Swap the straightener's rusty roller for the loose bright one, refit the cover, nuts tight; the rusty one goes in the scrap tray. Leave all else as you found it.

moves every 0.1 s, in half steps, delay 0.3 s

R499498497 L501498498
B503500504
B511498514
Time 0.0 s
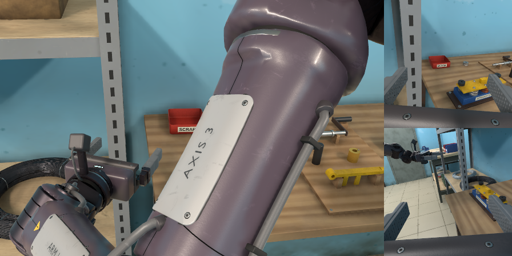C531 R621601420400507503504507600110e700543350 L474605414527507596596499473110e495562290

B522497527
R502502505 B533496539
B541495549
B546494556
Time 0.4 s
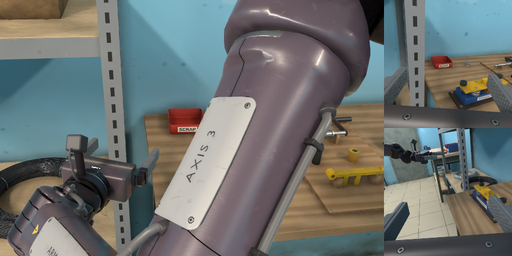C531 R617600425400507499500506600110e699543360 L471604413523507597597499477110e497562291

B550495560
B551495561
B548495559
B543495554
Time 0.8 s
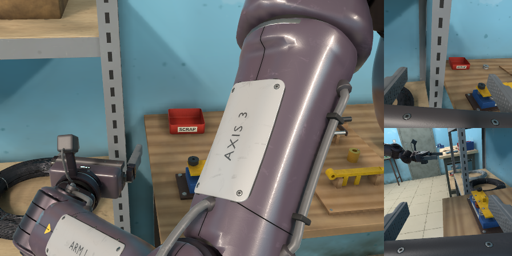C531 R604601451402507483483507598110e695543398 L461604415506507600600500494110e507562297

B537496546
B529497535
L501498494 B519498522
B508499510
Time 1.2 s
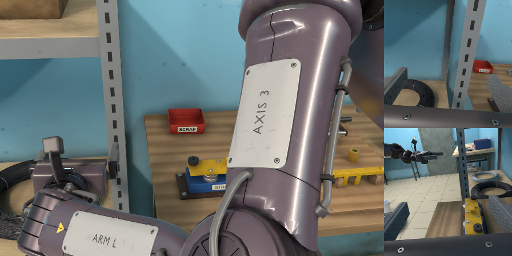C531 R585601472406507466467507594110e684543435 L450605412490507599599499511110e516562304

hold
hold
hold
hold
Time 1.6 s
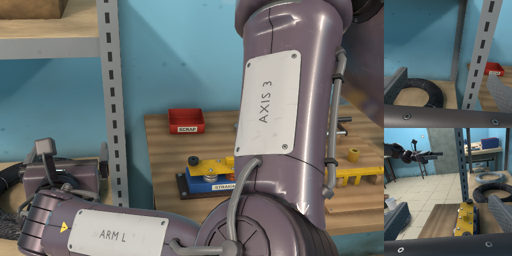C531 R579601476408507462463507593110e681543444 L447605411485507599599499515110e518562306

hold
hold
hold
hold
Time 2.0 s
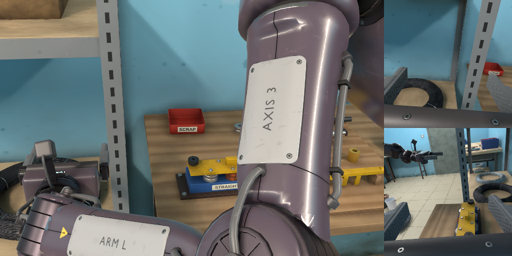C531 R580601476407507463463507593110e680543444 L448605411485507599599499515110e517562306

R498500495488504488460 L510502502496500500460
R490504498470510474460 L519508511490500498460
R483506499452518460460 L534516523480500496460
R479510498437524449500 L548522534470500494500
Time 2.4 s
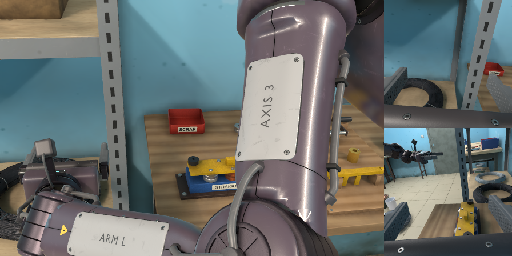C531 R579601476407509463464512593110e681543444 L448605412485509599599500515110e518562306

R480510496432532446500 L564528543462500492460
R480510496432538446460 L573534547457500492463
R480508496431542448460 L576532551454500495500e490508509
R479508498432546451500 L575528552452504501500e472516519
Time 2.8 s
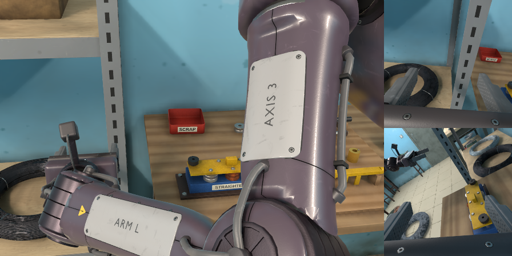C531 R575603476408528472493559581085e684541442 L458610419486530595599498515068e519560304

R479510498433550453500 L576518555450514515500e444520528
R478510495434554456500 L576506557449526528500e418522543
R478508495437558460500 L568492555453540538500e394520563
R480508496441562461500 L560480552459550545500e379516587
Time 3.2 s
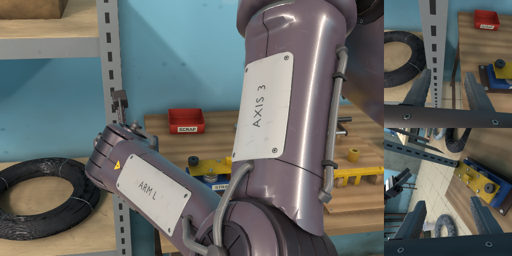C531 R570605475415550483542584535046e684542441 L475616432489561579599506510046e513563308

R480508496442566462500 L550474546463556545500e382512606
R482506497444568463500 L540474539469556541500e399510622
R482506497447572466500 L530478532472552534500e422508625
R483506495451574468500 L526484526475544526500e433494624
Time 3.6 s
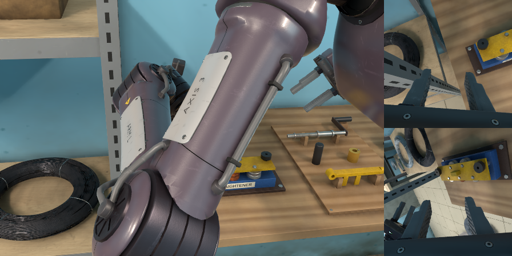C531 R565608475428569492568568471045e680544444 L489612444490580559589534469046e489567325

R482506492454576469500 L523486523479538519500e437476614
R483506495456578470500 L519492517478534515500e448470606
R483506495460578472500 L517496516480532511500e459466594
R483504493465578474500 L519496517481530509500e459450589
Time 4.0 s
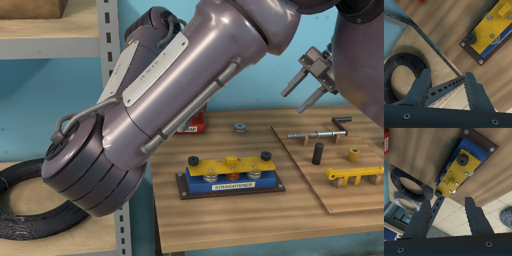C531 R561609474445583499548531418045e669547449 L495609451490588547563542435046e473565351

R486504492469580476500e428484530 L517498516482530507500e459434585
R485504494472580475500e427456538 L515500515480530506500e467430582
R487502494475578476500e424440539 L517502516478530506500e480434581
R488502493479576478500e423434532 L517504516479532504500e491440581
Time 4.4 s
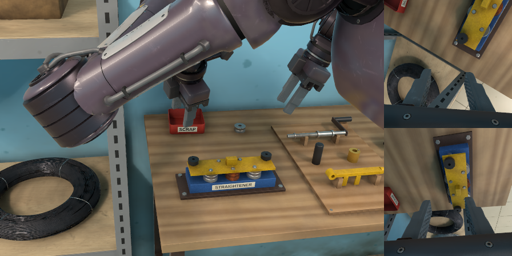C531 R557611473463593502494500400045e654547455 L498608455493593535542535417046e463553370

R488504493482578477500e419434526 L519506517475536502500e502444581
R488502493484580476500e413438515 L520508520473538501500e511446585
R490500493488576477500e417444505 L518508519474536500500e520452580
R492500492491566481500e425454498 L513508515477532499500e524462571
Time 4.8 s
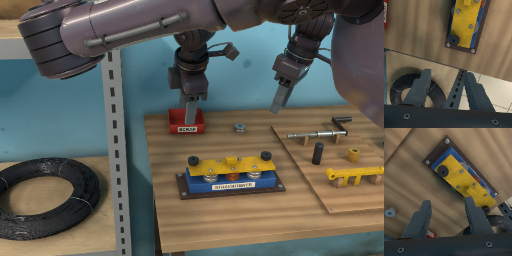C531 R553612472483598503439491421045e638533462 L501610459496598520519520404046e460540387

R494500493495548487500e443466495 L511506509483524499500e521472553
R498500495497530492500e461478494 L508502506489514500500e517486536
R500498496500516496500 L506498501494506499500e511494520
L505498498498502499500
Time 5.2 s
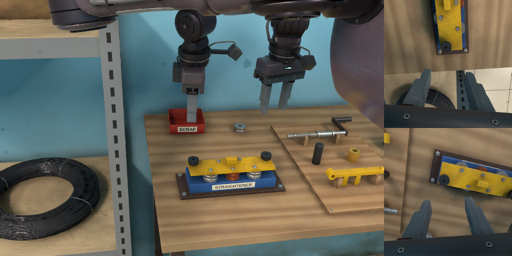C531 R551613471498600500408499460045e623523462 L503612463500600503496503400046e464531401

hold
hold
hold
hold
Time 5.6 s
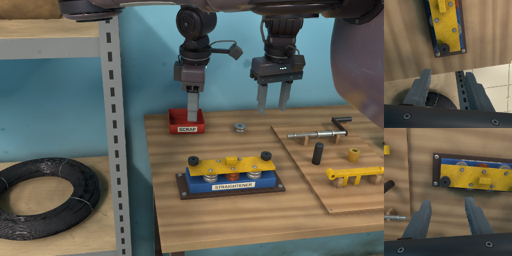C531 R550612471500600500406500466045e620521462 L504612463500600500493500400046e465530403

R505498498 L503498497
R506498496 L504496495
hold
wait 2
R503502499 L503502499
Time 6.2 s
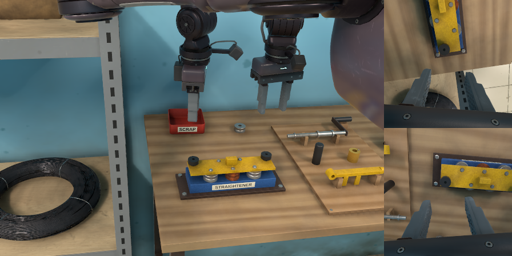C531 R551612471500600500406500466045e621522462 L504612463500600500493500400046e465530403

R503512499e496512498 L503514499e504516506
R503528497e498528499 L503528497e504532506
R503540497e498542499 L503540497e504542506
R503550499e496548498 L503548499e505546504
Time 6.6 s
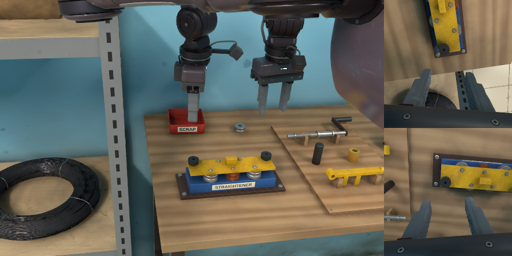C531 R551614471500600500406500466045e620523462 L504614463500600500493500400046e465531403

R503546499e496544498 L503546499e505544504
R503538497e496540498 L503538499e502540505
R503538497e498542499 L503536497e502540505
R503542497e496546498 L502542496e503544503
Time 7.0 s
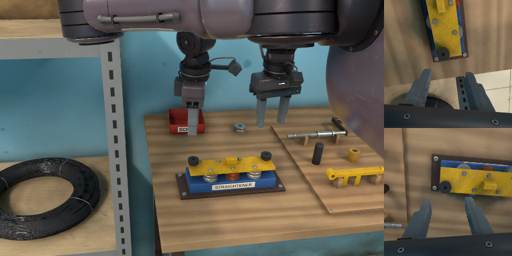C531 R551624471500600500406500466045e620532462 L504624463500600500493500400046e465541403

R503538499e496540498 L501538498e505542504
R501532498e496534498 L503532499e504536506
R501534498e496538498 L503534499e504538506
R503532497e498536499 L503530499e502538505
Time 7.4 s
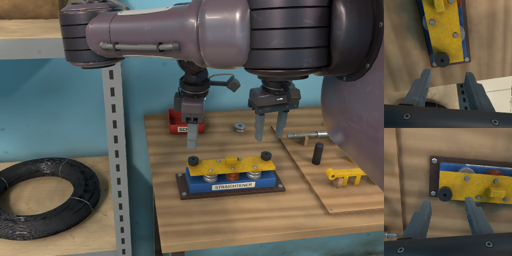C531 R551633471500600500406500466045e620541462 L504633463500600500493500400046e465550403

R503520497e500528500 L503518497e502530505
hold
L501498498
hold
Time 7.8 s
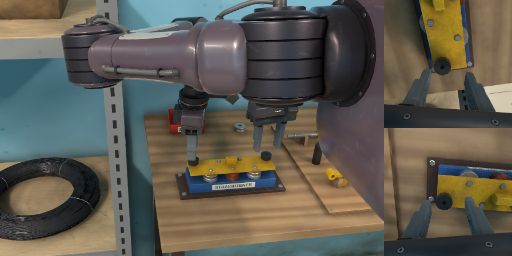C531 R551640471500600500406500466045e621548462 L504640463500600500493500400046e465557403

hold
hold
R505510504 L505508504
R507520509 L508518508e512500518
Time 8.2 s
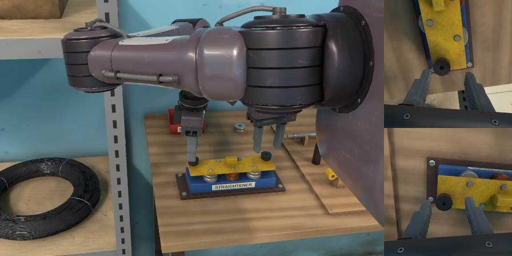C531 R551640471500600500406500466045e621548462 L504640463500600500493500400046e465557403

R507528509 L509530510e513496521
R505532509499500502460 L508532512500500500460e513492521
R506528502499500502460 L505526504500500500460e511498516
R503518499500498500460 L503516499502500501460e507500509
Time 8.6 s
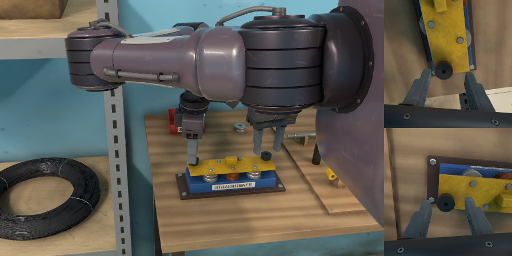C531 R552644473500600500406500466045e620550462 L505644465500600500493500400046e467557405

L502508496e504498506
R502500496500500500468 L502500496500500500464
hold
hold
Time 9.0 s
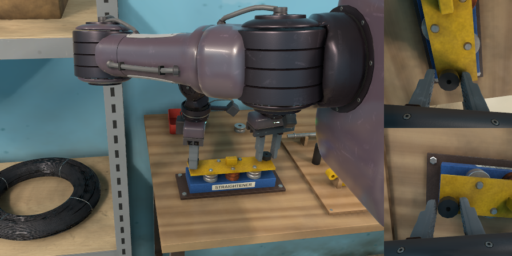C531 R552648473500600500406500466026e620553461 L505648465500600500492500400027e468556407

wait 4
R503498497500464500500 L502498501500464500500e506490511
R503498497500424500500 L503498499500426500500
R502498501502404501500 L503498499500404500500e505494509
R500498500502396501500 L503498499500396500500
R500498500499392502500e484468497 L503498499500394500500e503502503
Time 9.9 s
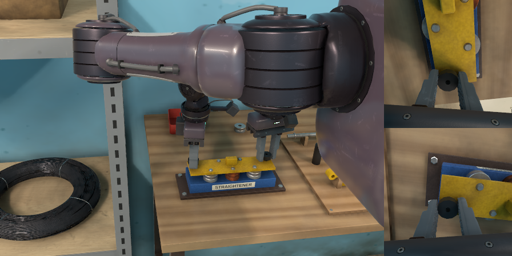C531 R552648473500600500414500448025e619551462 L505648465500600500511500401026e468555407

R500498500499390502500 L503498497500394500500e504498506
R500498500501390503500 L503498497499394502500
R500498500501390503500 L503498497499392502500e505508504
R498498499499390502500 L503498497502392501500e501496503
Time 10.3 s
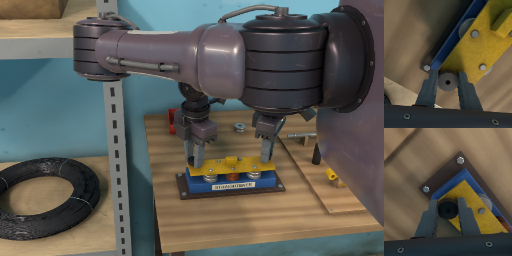C531 R552648473500600500477500403025e617544461 L505648465500600500578500437026e468554407

R498498499500390500500 L503498497502394501500
R499498497502390501500 L503498497500394500500e504498506
R499498497499390502500e487484494 L503498497500392500500
R501498498499390502500e496496498 L505498498500392500500
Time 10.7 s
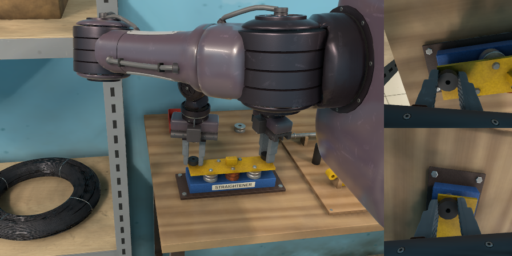C531 R552648474500600500557500418025e613537460 L505648465500600501599500514026e467555407

R501498498499392502500e498504499 L505498498500394500500e507498509
R502498496499392502500e500504500 L505498498500394500500
R502498496499390502500e494502498 L505498498500392500500e502502501
R502498496500390500500e496504498 L505498498500392500500e506496507
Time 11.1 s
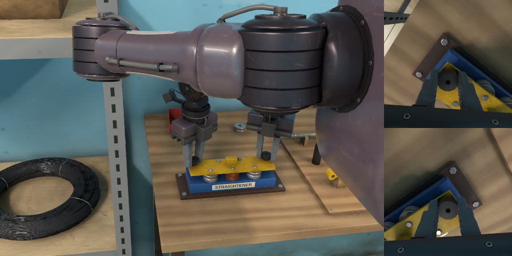C531 R552648474500600500599500487025e612534459 L505648465499600500558500582026e468555407

R503498497499390502500e500504500 L505498498500392500500
R503498497499390502500e498504499 L505498498500394500500e502504501
R503498497500390500500e498504499 L505498498503394499500e503496503
R503498497500390500500e497508501 L504498500502392501500
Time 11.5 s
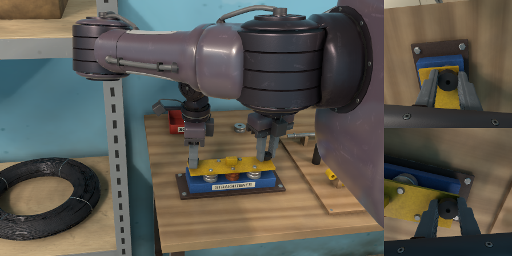C531 R552648474500600500577500564025e612534459 L505648465499600500480500598026e468555407

R504498500499392502500e498504499 L504498500500392500500e506502507
R504498500499392502500e496500498 L504498500500392500500e504500506
R504498500500390500500e498500499 L504498500502394501500
R504498500500390500500e496502498 L504498500502394501500e503500503
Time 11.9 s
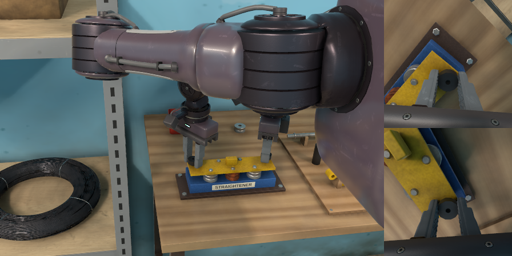C531 R552648473500600500504500600025e612534459 L505648465500600500415500553026e468554407

R504498502500396500515e493496497 L504498500500398500515
R504498502500424500500 L504498500500426500500
R504498502500458500500 L504498500500458500500
R504498502500482500500 L504498500500482500500
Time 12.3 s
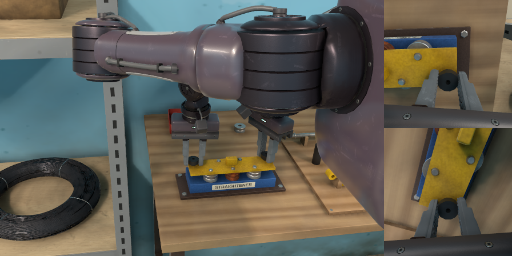C531 R552648473500600500429500570025e611533459 L505648465500600500403500475026e468555407

hold
hold
hold
hold
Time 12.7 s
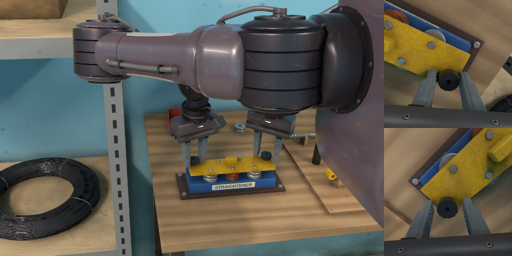C531 R552648474500600500412500547040e610532458 L506648465500600500414500449041e468556407

hold
R503500499 L501498498
hold
hold
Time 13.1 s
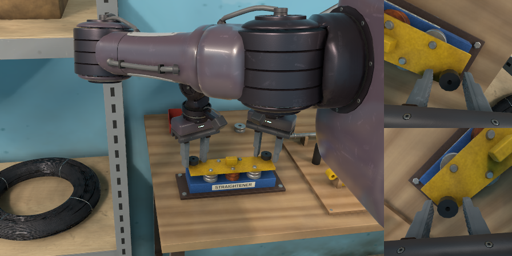C531 R552648474500600500412500547040e610532458 L505648465500600500414500449041e468556407

R503498497500546500500 L503498499502546501500e503488508
R503498497500592500500 L503498499500592500500
R503498499500608500500 L503498499500606500500
R503500499500608500500 L503498499500608500500
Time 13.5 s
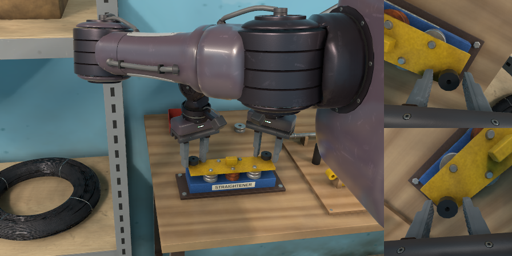C531 R552648473500600500419500559040e611533459 L505648465500600500408500462041e468554407

R503500499500608500500 L501498498500610500500e506482511
R501498498500608500500 L502498496500610500500
R503498499502610501500 L503498497500610500500
R503498497500610500500 L503498497500610500500e509482515
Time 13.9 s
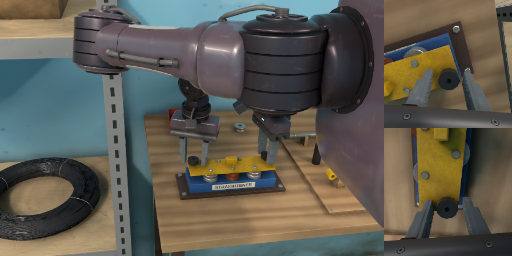C531 R552648474500600499488501599040e615541461 L505648465500600500409500541041e468551408

R503498497500608500500 L503496499500608500500
R503500499500610500500 L501498498500608500500
R503500499500610500500 L501500498500610500500
R501498498500610500500e501518498 L503498499500610500500e510478513
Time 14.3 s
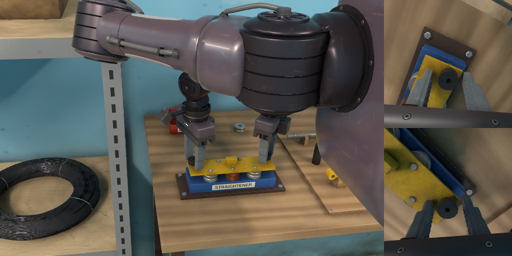C531 R552648474500600500566500575040e619548462 L505648465500600500470500595041e469547410

R501498498500608500500 L503498497500608500500
R501498498500608500500e497518497 L501496498502610501500
R503498497500608500500e496502498 L501498498500610500500
R503498497500610500500 L503498499500610500500
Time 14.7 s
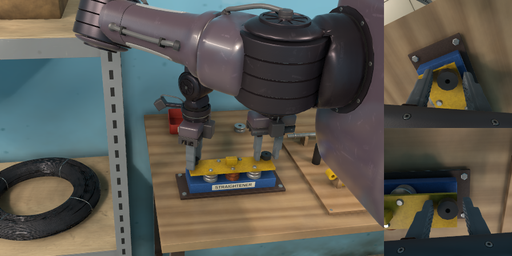C531 R552648474500600500600500502040e620553462 L505648465500600500550500587041e470542411

R503498499500610500500e496506498 L503498497500608500500
R503500499500610500500e496498498 L503498497500608500500
R503498499500608500500e494496499 L501498498500610500500e508494508
R503498497500608500500e494498499 L501498498500610500500e503504503
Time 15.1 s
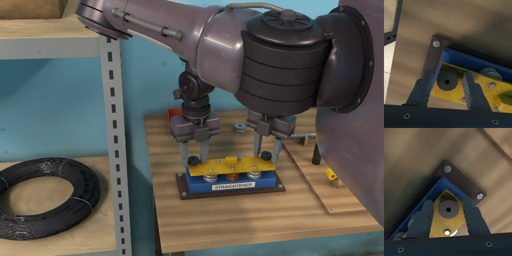C531 R552648474500600500568500427040e621555461 L505648465500600500598500521041e471538413

R502498496500610500500e494502498 L501498498500608500500e504504502
R501498498500610500500e494500498 L503498499500608500500e503506503
R503498499500610500500e496500498 L503498499500610500500
R503498499499610502460e496502498 L503498499500610500460e506502502
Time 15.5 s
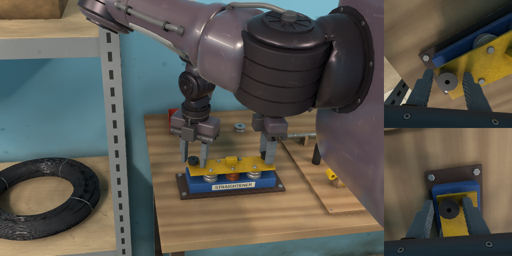C531 R552648474500600500492500400040e620554461 L505648465500600500581500442041e472536413

R503498497499608502500 L503496499500608500500
R503500497500600500500 L502498496500600500500
R503500497500562500500e499512497 L503498499500564500500
R503500499500522500500
